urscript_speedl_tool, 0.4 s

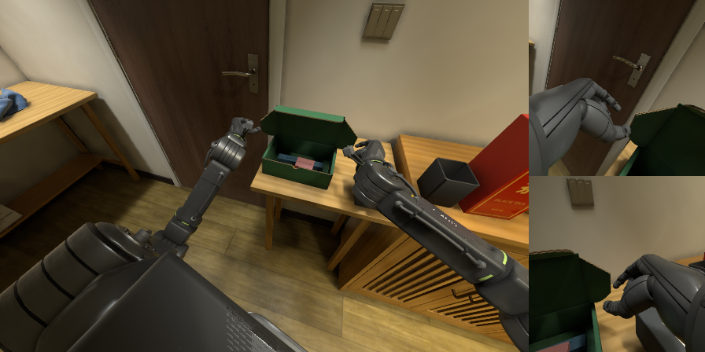R 255 352 430, -22 58 79, 82 -34 47, 14, tips 13 21 105, 13 58 105, 6 37 63, -9 34 56, -18 33 50. L -34 348 548, 66 36 66, 66 15 -74, 15, tips 12 -21 104, 13 -60 106, 6 -37 63, -8 -34 55, -18 -33 50. Base. Camera 508, 0 73 68, 100 0 0

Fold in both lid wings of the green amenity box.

speedl(in_tool([-0.003, 0.052, 0.000, -0.33, 0.29, 0.50]), a=5) # right
rq_move(211) # right
set_thumb([0.000, 0.000, 0.000]) # right
set_index([0.000, 0.000, 0.000]) # right
set_middle([0.000, 0.000, 0.000]) # right
set_ring([0.000, 0.000, 0.000]) # right
set_little([0.000, 0.000, 0.000]) # right
speedl(in_tool([0.000, 0.000, 0.000, 0.00, 0.00, 0.00]), a=5) # left
rq_move(207) # left
set_thumb([0.000, 0.000, 0.000]) # left
set_index([0.000, 0.000, 0.000]) # left
set_middle([0.000, 0.000, 0.000]) # left
set_ring([0.000, 0.000, 0.000]) # left
set_little([0.000, 0.000, 0.000]) # left
set_base([0.000, 0.000, 0.000])
